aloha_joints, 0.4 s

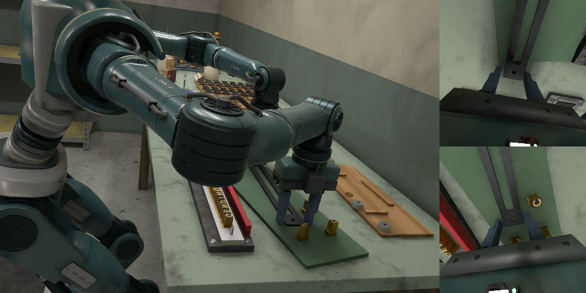R joints 72 80 -76 114 -95 88 -47, 382 -383 821, 0 0 -100, 98 -17 0, 48. L joints 86 -5 -91 74 -94 88 -21, 431 -110 820, -1 0 -100, -99 17 1, 48. Torso joints 287. Base. Camera -49 -905 1201, 40 84 -36, 92 -37 14
[1.496, -0.092, -1.588, 1.286, -1.635, 1.542, -0.364, 0.44, 1.255, 1.396, -1.333, 1.982, -1.650, 1.527, -0.816, 0.44, 0.287, 0.000, 0.000, 0.000]

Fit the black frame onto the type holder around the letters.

[1.494, -0.095, -1.590, 1.283, -1.636, 1.540, -0.364, 0.27, 1.253, 1.391, -1.335, 1.975, -1.649, 1.530, -0.817, 0.27, 0.287, 0.000, 0.000, 0.000]
